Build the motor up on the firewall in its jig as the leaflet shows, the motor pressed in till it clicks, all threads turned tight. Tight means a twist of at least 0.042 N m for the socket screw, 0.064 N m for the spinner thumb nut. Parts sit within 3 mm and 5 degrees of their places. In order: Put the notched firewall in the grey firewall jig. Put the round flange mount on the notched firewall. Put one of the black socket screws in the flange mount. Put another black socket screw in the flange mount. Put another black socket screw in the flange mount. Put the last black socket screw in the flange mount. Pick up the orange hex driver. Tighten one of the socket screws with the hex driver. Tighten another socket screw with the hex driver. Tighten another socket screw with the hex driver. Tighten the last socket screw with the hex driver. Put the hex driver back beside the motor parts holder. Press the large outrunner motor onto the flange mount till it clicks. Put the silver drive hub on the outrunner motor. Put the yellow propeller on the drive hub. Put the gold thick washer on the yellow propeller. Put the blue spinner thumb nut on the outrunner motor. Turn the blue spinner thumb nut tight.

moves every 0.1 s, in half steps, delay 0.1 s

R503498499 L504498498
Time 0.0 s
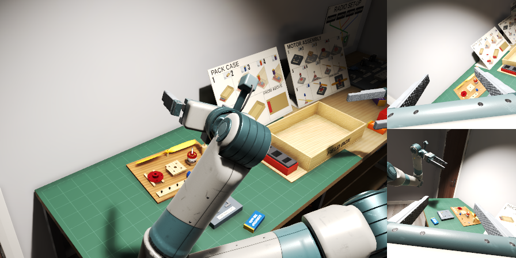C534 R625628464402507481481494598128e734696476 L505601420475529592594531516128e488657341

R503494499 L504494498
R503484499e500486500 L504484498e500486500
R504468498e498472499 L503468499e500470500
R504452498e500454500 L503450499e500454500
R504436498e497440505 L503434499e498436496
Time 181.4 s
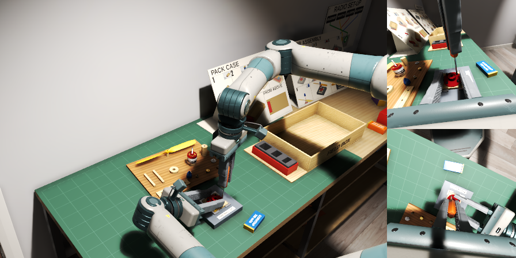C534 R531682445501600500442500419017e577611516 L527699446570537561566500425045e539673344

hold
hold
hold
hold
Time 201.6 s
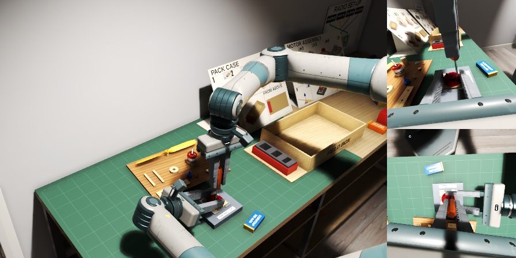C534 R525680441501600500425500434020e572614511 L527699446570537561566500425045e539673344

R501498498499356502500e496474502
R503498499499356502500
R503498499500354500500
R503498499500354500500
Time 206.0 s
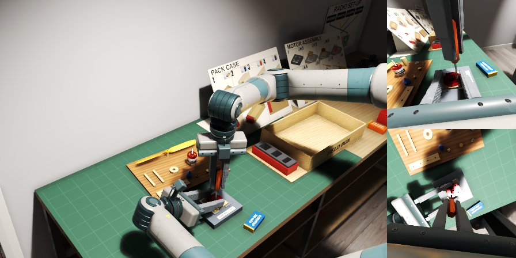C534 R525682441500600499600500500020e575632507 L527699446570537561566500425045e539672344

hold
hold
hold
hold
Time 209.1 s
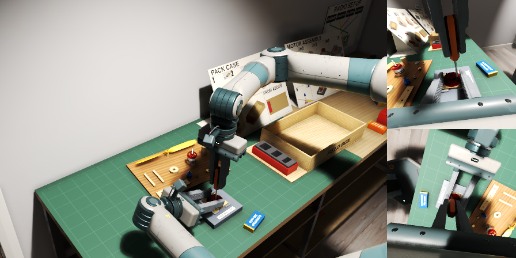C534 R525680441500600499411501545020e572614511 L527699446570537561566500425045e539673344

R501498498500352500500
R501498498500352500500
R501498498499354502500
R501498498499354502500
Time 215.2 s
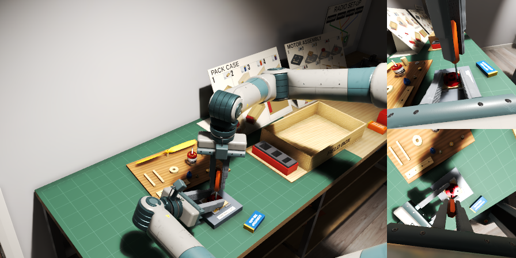C534 R525681441500600500600500493020e575630508 L527699446570537561566500425045e539672344

R503490499500414500500e488444514
R501494498500380500500
R501496498498362499500
R501498498498356499500
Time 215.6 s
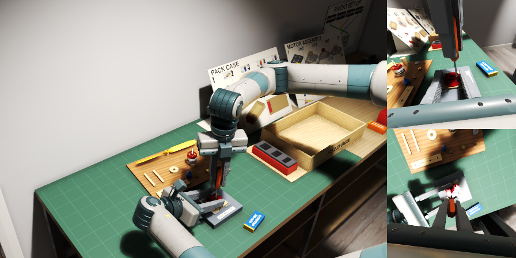C534 R525680441500600500594500534020e573623509 L527699447570537561566500425045e539673344

R502498501500354500500
R501498498499354502500
R503498499499354502500
R501498498497354501500
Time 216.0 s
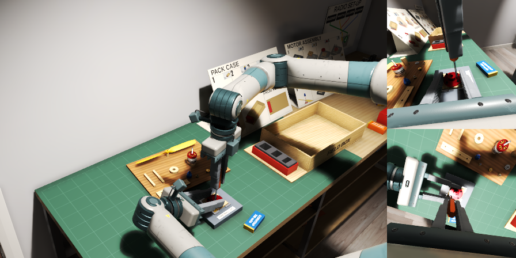C534 R525680441500600500544500590020e573619510 L527699447570537561566500425045e539673344

R501498498498352499500
R501498498500352500500
R501498498499352502500
R501498498499352502500e496476502
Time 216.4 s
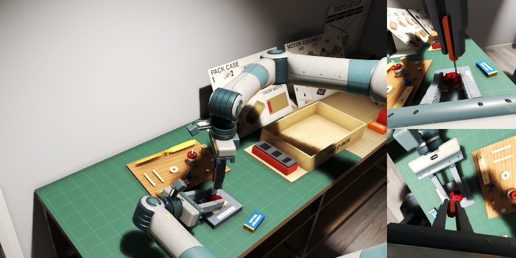C534 R525681441500600500459500591020e573616511 L527699446570537561566500425045e539673344

R503496499499354502500
R503496499500354500500
R503498499500352500500
R501498498500352500500
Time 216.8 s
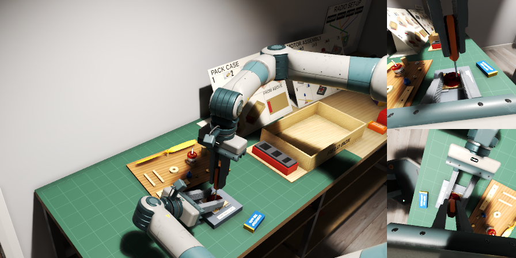C534 R525680441500600500411500546020e572613512 L527699446570537561566500425045e539672344

R501498498500352500500
R501498498498352499500
R501498498500352500500
R501498498500352500500
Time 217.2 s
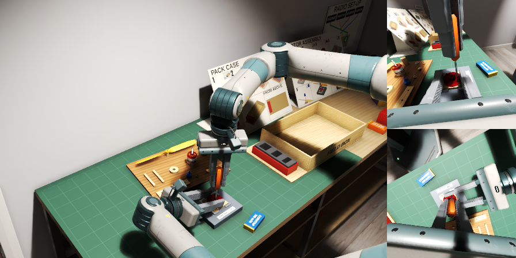C534 R525680441500600500405500470020e572610512 L527699446570537561566500425045e539672344

R501498498500354500500
R501498498500354500500e496480499
R501498498500354500500
R501498498500352500500
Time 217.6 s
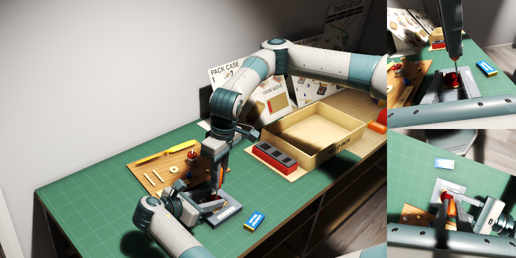C534 R525680441500600500453500412020e571608512 L527699446570537561566500425045e539672344

R501498498499352502500
R501498498500352500500
R503500499500360500500
R501502498500396500500
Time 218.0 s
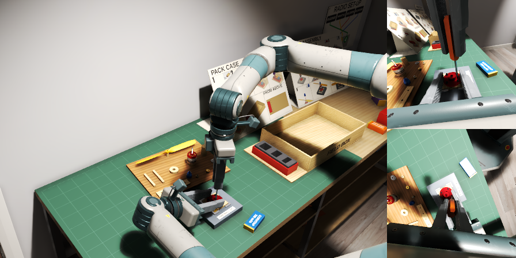C534 R525680441500600500529500404020e571605512 L527699446570537561566500425045e539672344

R501504498500438500500
R499506497
R501508498
R501508498
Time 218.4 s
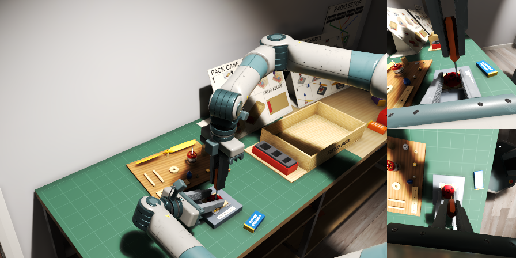C534 R525681441500600500561500421020e571605511 L527699446570537561566500425045e539672344

R501508498
hold
R503508499500506500500
R502508501500542500500
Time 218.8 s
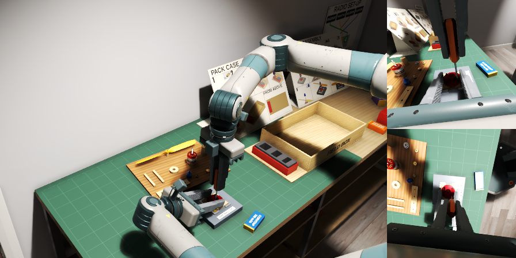C534 R525681441500600500561500421020e571606511 L527699446570537561566500425045e539672345

R502508501500586500500
R502508501500622500500e505518503
R503508499500640500500e505516503
R503506499500646500500
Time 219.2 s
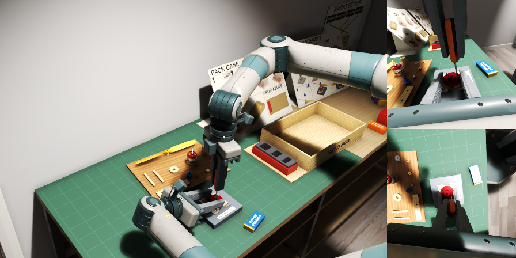C534 R525682441501600500524500403020e571607511 L527699446570537561566500425045e539672345

R503506499500648500500
R502506501500648500500
R502506501500650500500
R502506501500650500500
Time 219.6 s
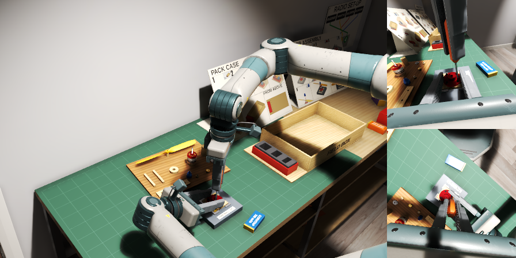C534 R525682441500600500450500413020e572609512 L527699446570537561566500425045e539672345

R502506501503650499500
R502506501503650499500
R502506501503650499500
R502506501503650499500e501520496
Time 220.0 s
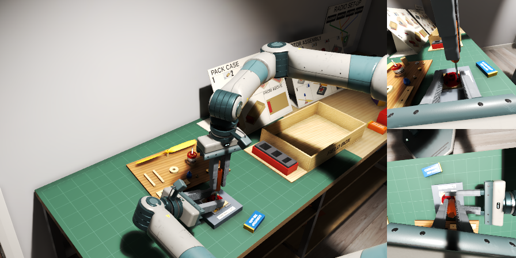C534 R525682441501600499404501474020e572613511 L527699446570537561566500425045e539672344

R502506501502650501500
R503502499500648500500
R503502499502648501500
R503502499501648498500
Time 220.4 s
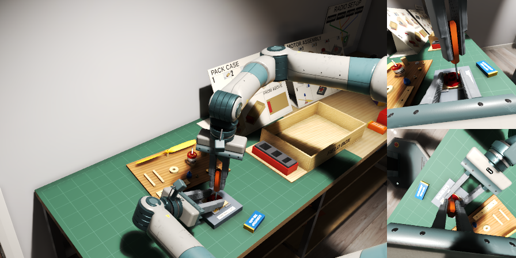C534 R525682441500600500413501549020e573616511 L527699446570537561566500425045e539673344

R501502498501650498500
R500502500501650498500
R500502500503650499500
R502502501502648501500e503522495
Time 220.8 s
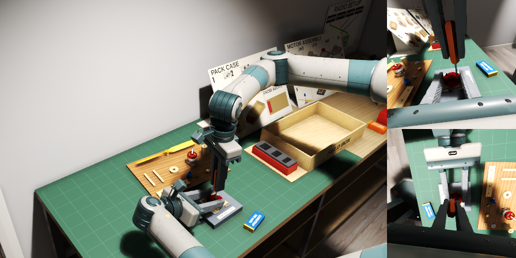C534 R525682441501600499482501598020e573620510 L527699446570537561566500425045e539673344

R502502501502648501500
R502502501502648501500
R502502501503648499500
R502502501503650499500
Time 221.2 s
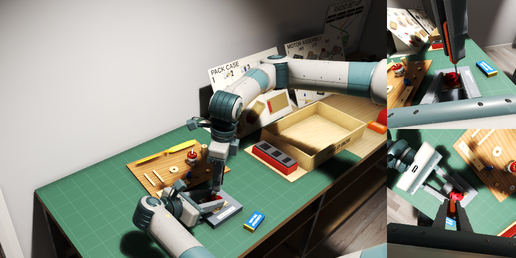C534 R525682441500600499548501588020e574623510 L527699446570537561566500425045e539672344

R502502501503650499500
R502502501503650499500
R502502501503642499500e503526492
R502502501501606498500
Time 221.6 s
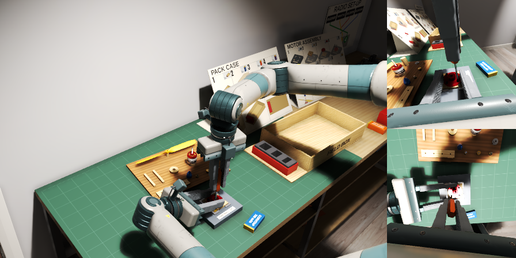C534 R525682441500600499596500529020e575628509 L527699446570537561566500425045e539672344

hold
hold
R502502501503510499500
hold
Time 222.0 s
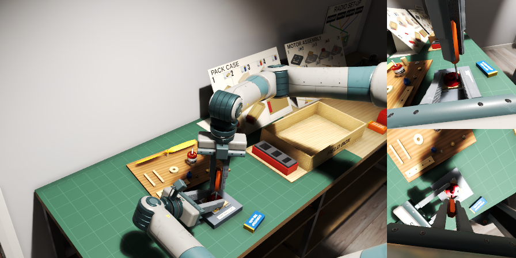C534 R525682441500600499600500493020e575629508 L527699446570537561566500425045e539673344

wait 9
R503498502
R503494502
R502490501
R502486501503494499500
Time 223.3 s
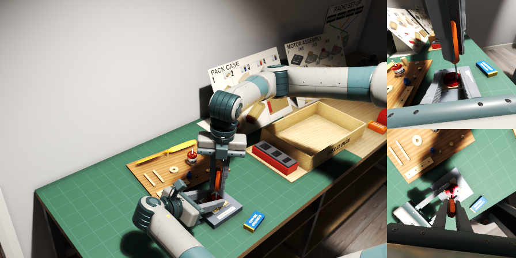C534 R525682441500600499600500492020e575629508 L527699446570537561566500425045e539673344

R502486501502458501500
R501490498500414500500
R501494498500378500500
R501496498500362500500
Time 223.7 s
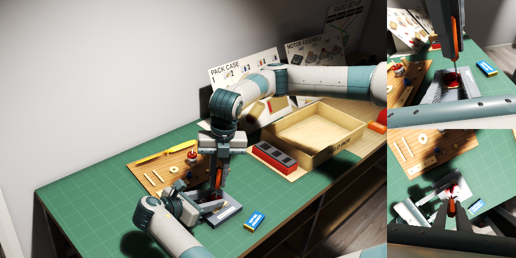C534 R525681441500600500599500517020e574626509 L527699447570537561566500425045e539673344

R503498499499356502500
R503498499497354501500
R501498498497354501500
R501498498500354500500
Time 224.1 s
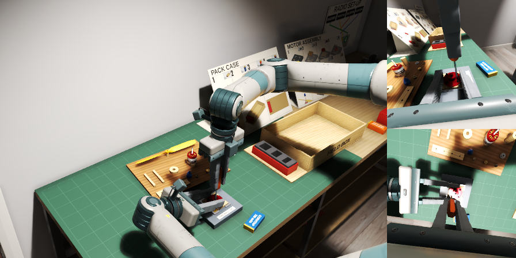C534 R525680441500600500560500580020e574622510 L527699446570537561566500425045e539673344

R501498498499354502500
R501498498499352502500
R503498499499352502500
R503498499500352500500
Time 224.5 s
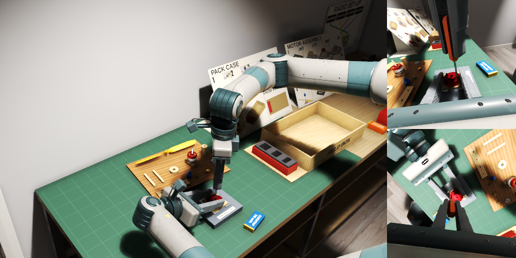C534 R525680441500600500487500599020e573619511 L527699446570537561566500425045e539673344

R503498499500354500500e495472504
R501498498500354500500
R501498498498352499500
R501498498500352500500
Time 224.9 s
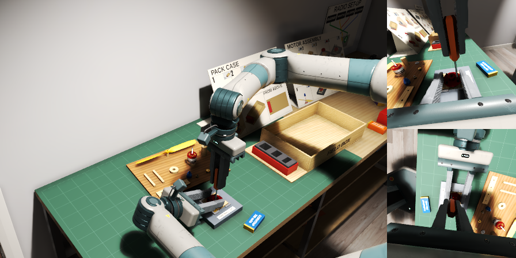C534 R525681441500600500422500562020e572615511 L527699446570537561566500425045e539673344

R501498498500352500500
R501498498499352502500
R501498498499352502500
R500498500500352500500
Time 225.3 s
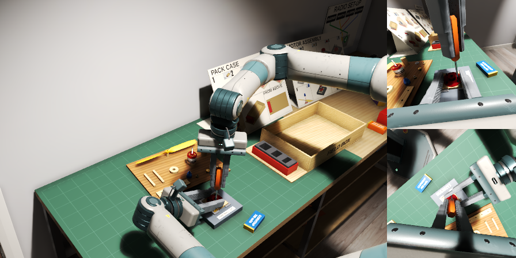C534 R525681441500600500401500489020e572612512 L527699446570537561566500425045e539673344

R501498498500354500500
R501498498500354500500
R501498498500354500500
R501498498500352500500
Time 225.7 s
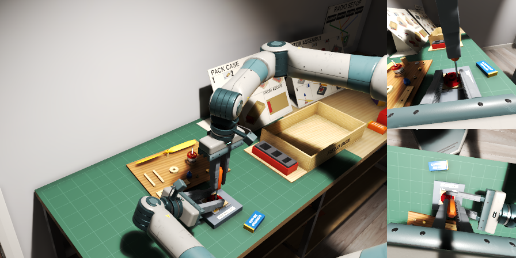C534 R525681441500600500437500422020e572610512 L527699446570537561566500425045e539673344

R501498498500352500500
R503498499500352500500e497482501
R503498499500352500500
R501498498500360500500
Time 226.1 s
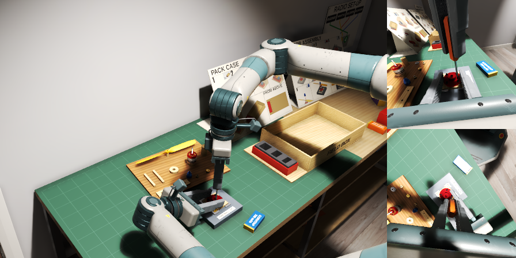C534 R525681441500600500519500402020e571607512 L527699446570537561566500425045e539673344

R501500498500396500500
R499504497500438500500
R499508497
R498508499
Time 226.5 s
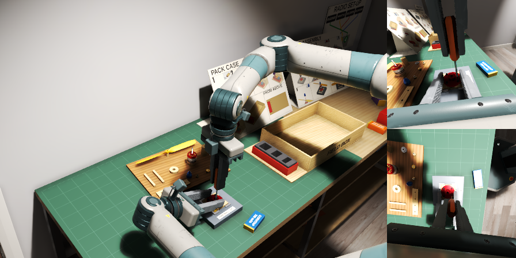C534 R525681441501600500559500419020e571606511 L527699446570537561566500425045e539672344

R501510498
hold
R503508499
R504508501500506500500
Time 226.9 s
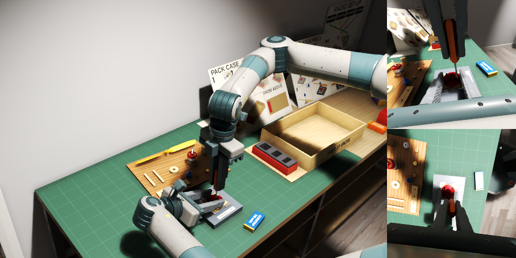C534 R525682441501600500561500421020e571607511 L527699446570537561566500425045e539672344

R503508502500534500500
R503508502500570500500
R503508502500598500500
R503508499500612500500
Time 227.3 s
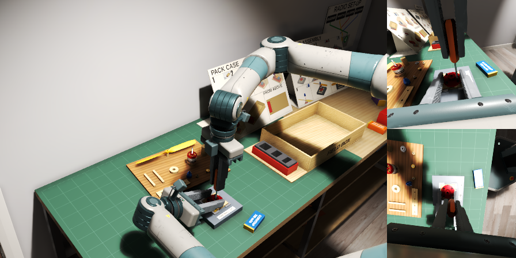C534 R525682441500600500545500411020e571608512 L527699446570537561566500425045e539672344

R503508499500618500500e501514498
R503508499501620498500
R503506499501620498500
R503506499501616498500
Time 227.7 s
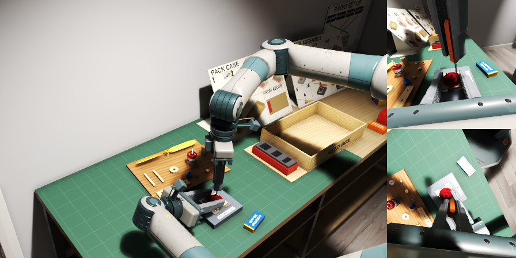C534 R525682441500600500486500401020e572609512 L527699446570537561566500425045e539673345

R502506501500586500500
R502506501500552500500
hold
hold
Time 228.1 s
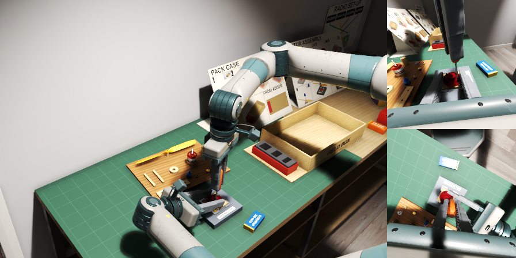C534 R525682441501600499446500416020e572611512 L527699446570537561566500425045e539673344

hold
hold
hold
hold
hold
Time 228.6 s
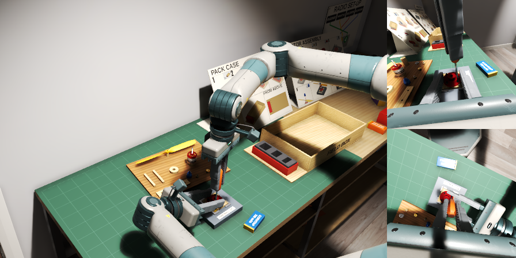C534 R525682441501600499444500417020e572611512 L527699446570537561566500425045e539673344

R503506499502540501500
R503504499503578499500
R503502499503612499500
R503502499501626498500
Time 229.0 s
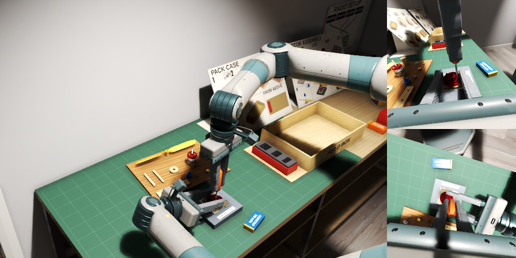C534 R525682441500600500423500437020e572612511 L527699446570537561566500425045e539673344

R503502499501632498500
R503502499500628500500
R503502499500596500500
hold
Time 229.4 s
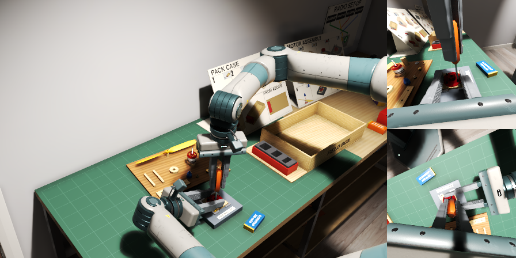C534 R525682441500600500400500501020e573615511 L527699446570537561566500425045e539673344

hold
hold
hold
hold
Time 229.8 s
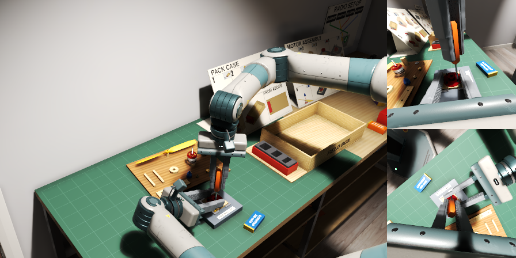C534 R525682441500600500400500507020e573616511 L527699446570537561566500425045e539673344

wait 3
R502502501501540498500
R502502501501580498500e499508497
R503502499501612498500
R503502499501626498500
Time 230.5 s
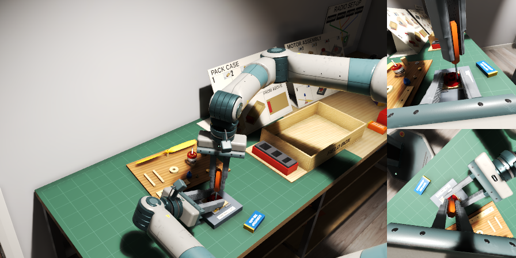C534 R525682441500600500404501528020e573617511 L527699446570537561566500425045e539673344

R503502499503632499500
R503502499502628501500
R502502501502596501500
hold
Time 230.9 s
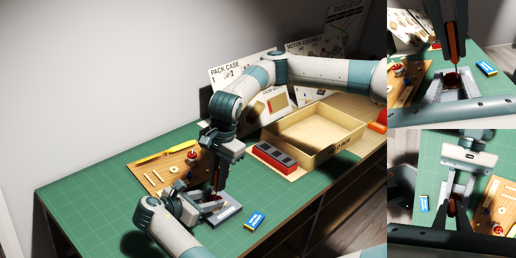C534 R525682441500600500442500581020e573619511 L527699446570537561566500425045e539673344

R502502501500526500500
hold
hold
hold
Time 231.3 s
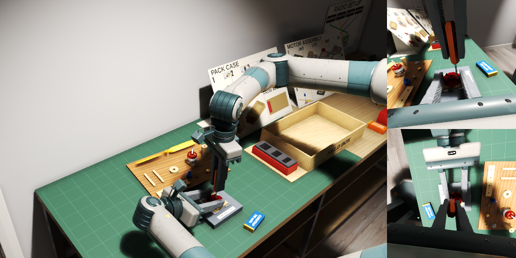C534 R525682441500600499456501590020e574620511 L527699446570537561566500425045e539673344

hold
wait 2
R500502500503540499500
R500502500501578498500
R500502500501612498500
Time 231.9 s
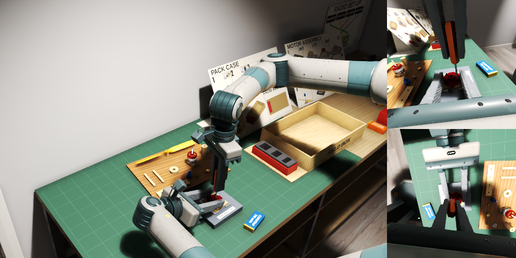C534 R525682441500600499464501593020e573621510 L527699446570537561566500425045e539673344

R502502501502626501500
R502502501502632501500
R502502501502626501500e502518494
R502502501503594499500
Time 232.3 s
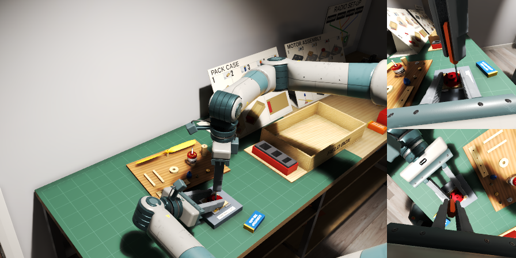C534 R525682441500600499534501594020e574624510 L527699446570537561566500425045e539673344

R502502501503558499500
hold
hold
hold
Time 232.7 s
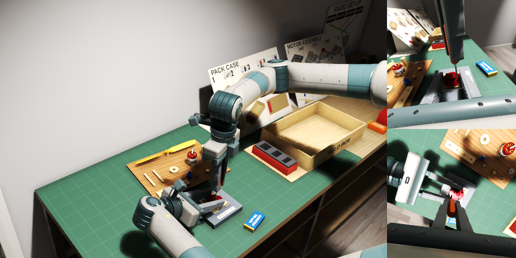C534 R525682441500600499556500583020e574625510 L527699446570537561566500425045e539673344

hold
hold
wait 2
R502502501502538501500
R502502501503578499500
